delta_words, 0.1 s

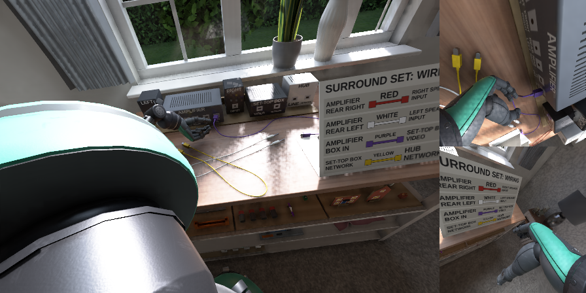R 393 260 178, 0 100 0, 78 0 63, 96, tips 15 -12 123, 21 106 124, 4 106 125, -13 107 122, -28 104 102. L -103 441 577, 91 16 39, 18 -98 -1, 21, tips 15 -29 124, 24 -65 125, 7 -65 125, -10 -40 65, -21 -39 60. Base. Head 52 40. Camera 517, -8 70 71, 99 12 0

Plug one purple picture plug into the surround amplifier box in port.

R right 0 L down 1 away 2 tipaway 0 open 1t500500500i500500500r500499500l500500500 B500500500
